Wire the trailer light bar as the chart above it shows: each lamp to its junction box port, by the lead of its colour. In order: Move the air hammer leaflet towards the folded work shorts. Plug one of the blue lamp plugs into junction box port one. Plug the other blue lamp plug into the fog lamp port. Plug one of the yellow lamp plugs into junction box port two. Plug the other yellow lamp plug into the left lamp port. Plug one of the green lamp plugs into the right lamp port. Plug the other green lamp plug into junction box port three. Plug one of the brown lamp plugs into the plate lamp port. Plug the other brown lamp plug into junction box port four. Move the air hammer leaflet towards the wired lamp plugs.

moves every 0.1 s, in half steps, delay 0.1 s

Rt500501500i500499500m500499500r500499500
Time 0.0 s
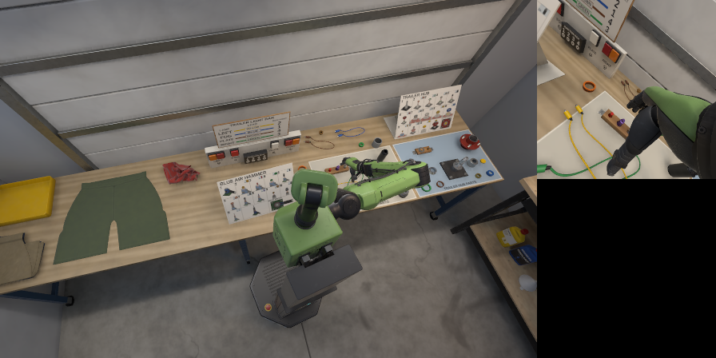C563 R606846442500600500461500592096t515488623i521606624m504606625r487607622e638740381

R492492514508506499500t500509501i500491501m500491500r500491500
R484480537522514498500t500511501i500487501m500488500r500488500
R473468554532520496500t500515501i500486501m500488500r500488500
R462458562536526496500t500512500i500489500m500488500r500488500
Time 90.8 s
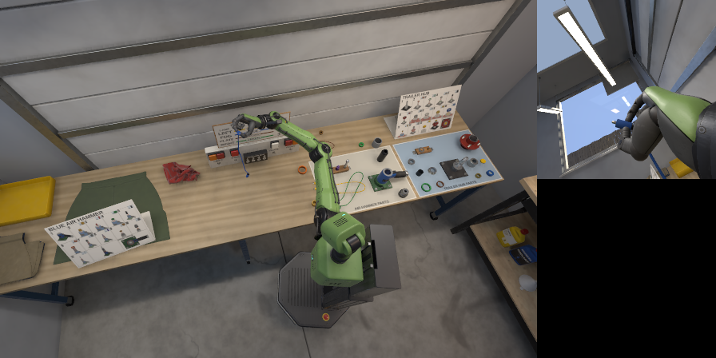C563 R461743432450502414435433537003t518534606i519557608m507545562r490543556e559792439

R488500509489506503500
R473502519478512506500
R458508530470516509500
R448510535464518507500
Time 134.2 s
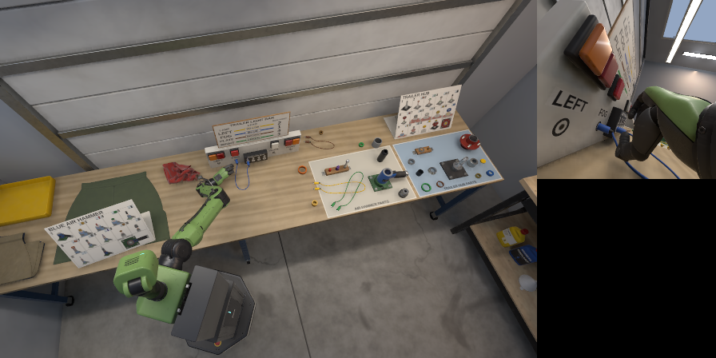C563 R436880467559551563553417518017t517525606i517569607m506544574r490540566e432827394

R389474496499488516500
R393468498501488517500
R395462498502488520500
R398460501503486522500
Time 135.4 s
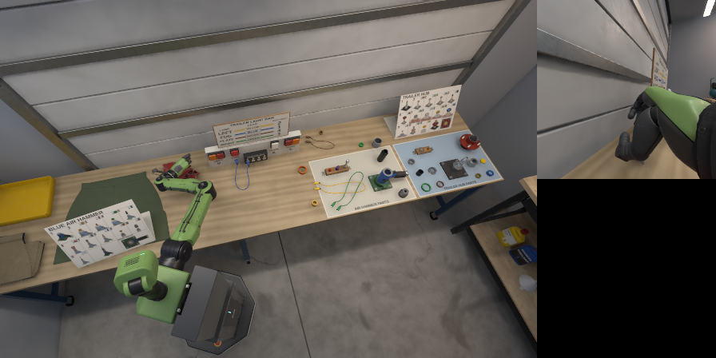C563 R373857471510565575574444538017t517525606i517569607m506544574r490540566e416821402

R425456521502472520500
R435462518501474515500
R447468514502478513500
R470482507501486509500
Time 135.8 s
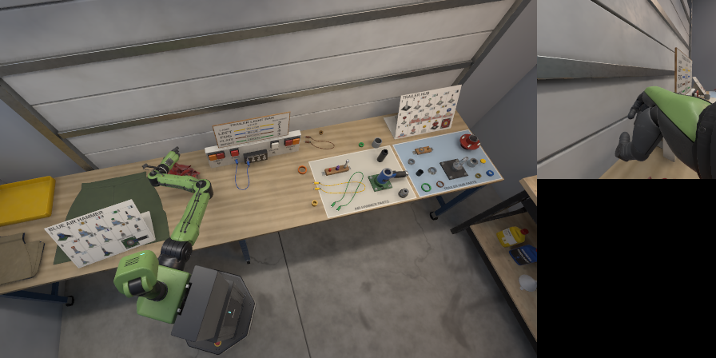C563 R353846477483564575572456553017t517525606i517569607m506544574r490540566e413820403

hold
R500500500
hold
B499500501
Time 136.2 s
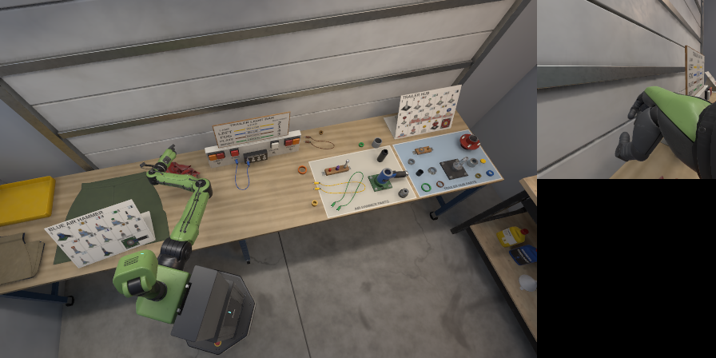C563 R349843478476562574571459558017t517525606i517569607m506544574r490540566e412818403

B493500505
B483500513
B471499523
R503496497 B460499531
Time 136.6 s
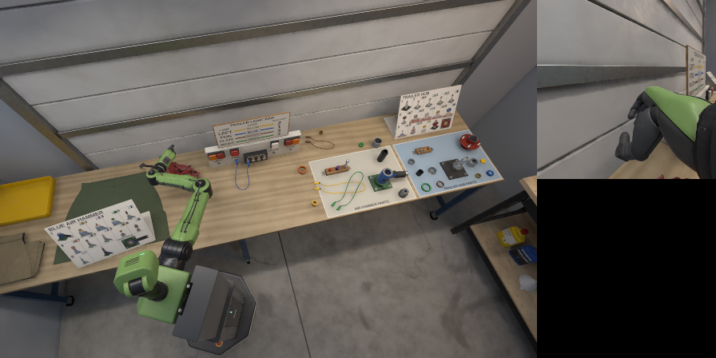C563 R348844476475563574569459559017t517525606i517569607m506544574r490540566e413818402

R501498496 B451498537
B443498543
B437497549
B433497551
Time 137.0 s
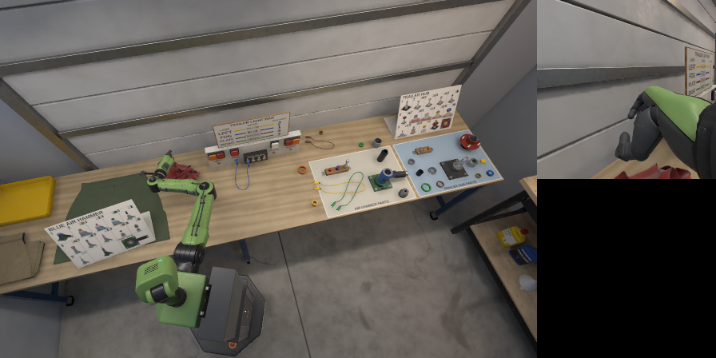C563 R347844465467563571563459566017t517525606i517569607m506544574r490540566e419818399

B432497553
B433497552
R497500501 B435497551
B439497547
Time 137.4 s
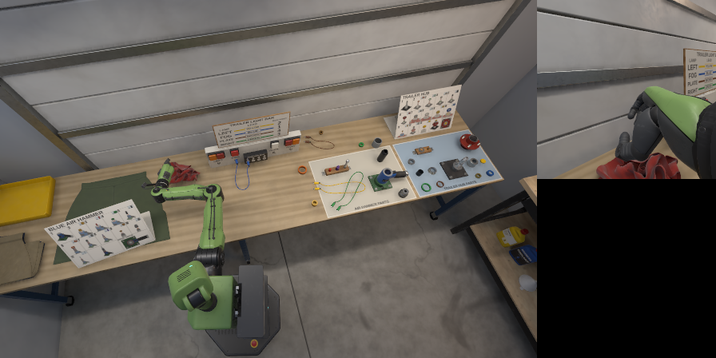C563 R347843449456562565552459575017t517525606i517569607m506544574r490540566e428818395

B446498541
B455498534
B466499526
B477499518
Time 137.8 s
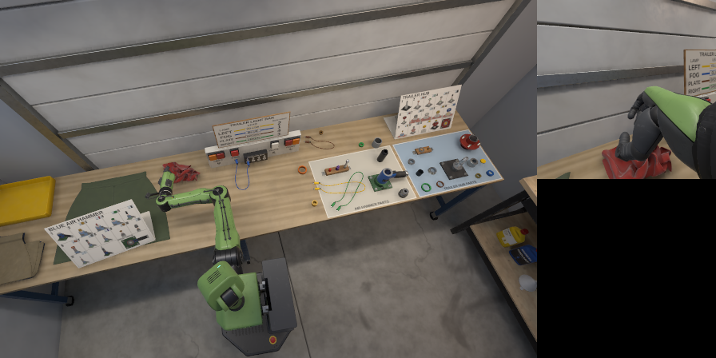C563 R349843436448562559542459581017t517525606i517569607m506544574r490540566e435818392

R497504500 B488499508
R499502501 B495500502
B496500500
B491500501
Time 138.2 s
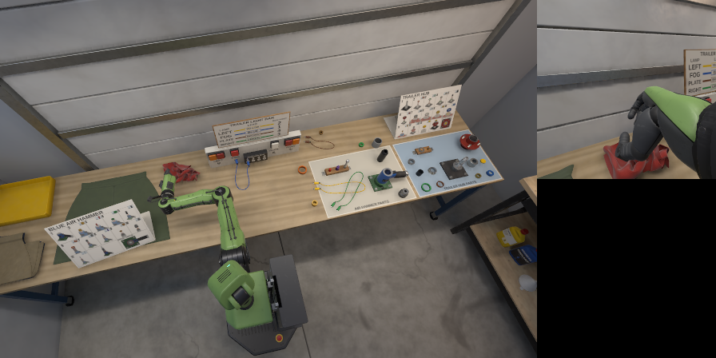C563 R350843433447562557540459582017t517525606i517569607m506544574r490540566e438818392

B485500501
B479500499
B474500498
B469500498
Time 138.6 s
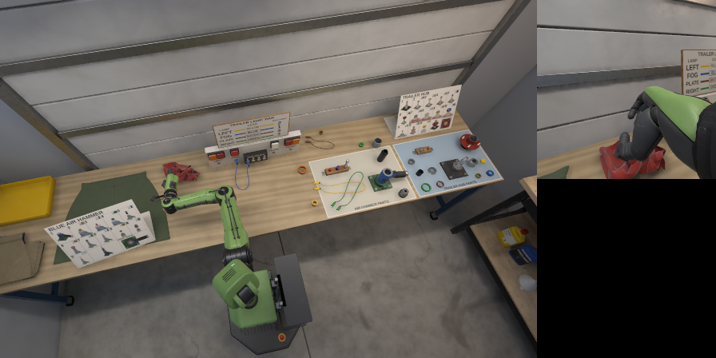C563 R353844434447562557539459582017t517525606i517569607m506544574r490540566e444818393

B465500498
B461500498
B457500498
B452500498
